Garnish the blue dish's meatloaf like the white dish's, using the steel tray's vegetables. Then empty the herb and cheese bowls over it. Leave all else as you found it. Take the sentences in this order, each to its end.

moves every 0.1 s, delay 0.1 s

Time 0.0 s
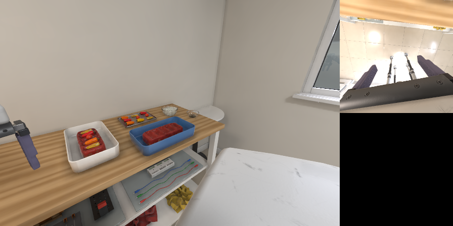C522 R429551288500600500555500584110e421537210 E444522

hold
R500498500
R500494500e500494500
R500488500e500488500
R500482500e500482499
R500478500e500479500
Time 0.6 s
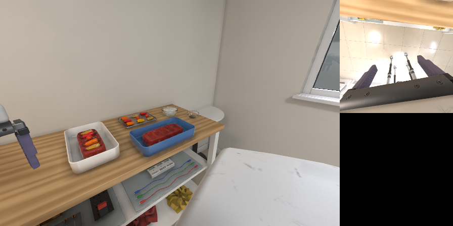C522 R429551288500600500555500584110e421537210 E444522

R500473500e501476502
R500474500e501477501
R500477500e500478501
R500479500e500478500
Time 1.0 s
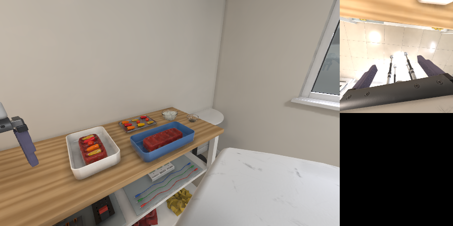C522 R429549288500600500555500584110e421536211 E444522

R500478500e500478500
R500479500e500479500
R500480500e500479500
R500480500e500479500
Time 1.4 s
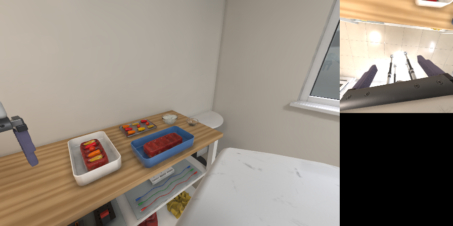C522 R429549288500600500555500584110e421536211 E444522

R500479500e500479500
R500480500e499479500
R500478500e500478500
R500478500e500478500
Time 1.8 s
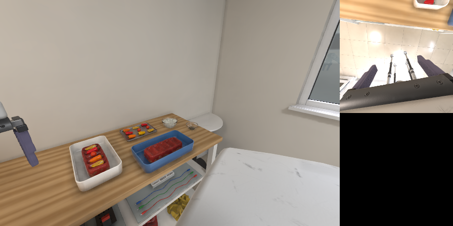C522 R429549288500600500555500584110e421536211 E444522

R500478500e500478500
R500479500e500478500
R500478500e500478500
R500479500e500479500
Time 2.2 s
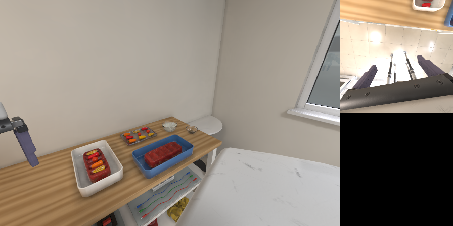C522 R429550288500600500555500584110e421536211 E444522

R500479500e500479500
R500483500e499480499
R500488500e499484498
R500494500e499491498
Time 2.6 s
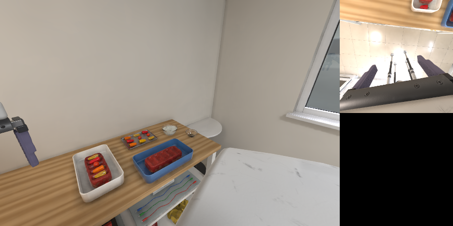C522 R429550288500600500555500584110e421536211 E444522

hold
hold
hold
hold
hold
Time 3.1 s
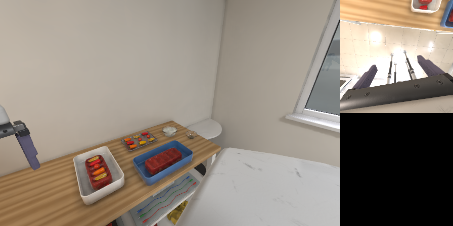C522 R429551288500600500555500584110e421537210 E444522

hold
B501498499
B502494498
B503490497
B505486496
B506483494
